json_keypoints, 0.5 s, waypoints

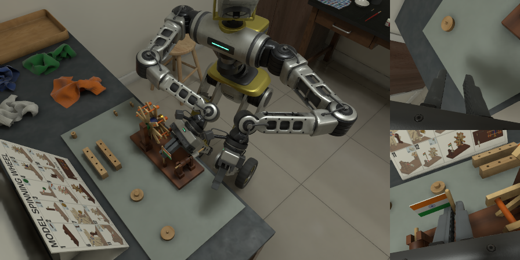R 523 56 101, 79 -33 -51, -39 -92 0, 5. L 531 271 135, 65 0 -76, -73 -31 -61, 28. Base. Camera 944 473 938, -52 -36 -77, -59 81 2
{"right": {"points": [427.5, 95.9, 162.1, 527.5, 67.4, 101.0, 517.9, 44.6, 101.0]}, "left": {"points": [453.4, 270.4, 226.2, 513.6, 263.3, 120.0, 548.1, 277.9, 149.2]}, "base": [0.0, 0.0, 0.000]}

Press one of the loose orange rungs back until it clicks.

{"right": {"points": [424.2, 97.4, 163.9, 527.0, 75.8, 102.6, 511.7, 39.2, 102.6]}, "left": {"points": [453.6, 270.4, 226.0, 513.7, 263.4, 119.7, 548.3, 278.0, 148.9]}}
